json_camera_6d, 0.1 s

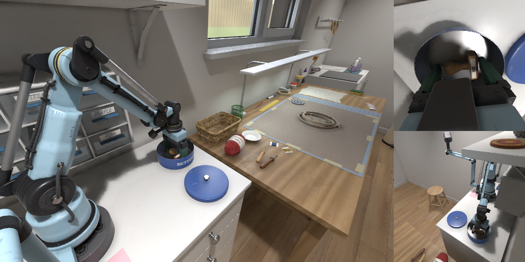R -90 97 730, -1 85 53, 73 36 -58, 91. Camera 489, 0 -85 -53
{"arm": {"position": [-0.090, 0.097, 0.730], "rotation": [0.686, -0.380, 0.620, 0.727, 0.364, -0.582], "gripper": 0.091}}

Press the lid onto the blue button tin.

{"arm": {"position": [-0.090, 0.084, 0.722], "rotation": [0.685, -0.379, 0.622, 0.728, 0.364, -0.581], "gripper": 0.091}}
